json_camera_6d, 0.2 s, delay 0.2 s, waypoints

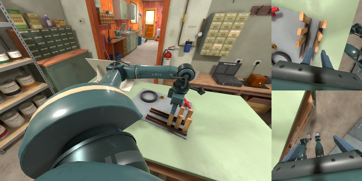R 390 299 115, 0 81 58, 46 52 -72, 110. L 198 99 514, 0 82 58, -45 52 -73, 30. Base. Head 63 35. Camera 1389, 0 -81 -58
{"right": {"position": [0.390, 0.299, 0.115], "rotation": [0.889, -0.266, 0.374, 0.459, 0.515, -0.724], "gripper": 0.110}, "left": {"position": [0.198, 0.099, 0.514], "rotation": [0.895, 0.260, -0.362, -0.445, 0.515, -0.732], "gripper": 0.030}, "base": [0.000, 0.000, 0.000], "head": [1.095, 0.618]}

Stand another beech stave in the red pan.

{"right": {"position": [0.390, 0.299, 0.115], "rotation": [0.889, -0.266, 0.374, 0.459, 0.515, -0.724], "gripper": 0.110}, "left": {"position": [0.198, 0.109, 0.521], "rotation": [0.894, 0.258, -0.367, -0.449, 0.515, -0.730], "gripper": 0.019}, "base": [-0.001, 0.000, 0.000], "head": [1.084, 0.617]}
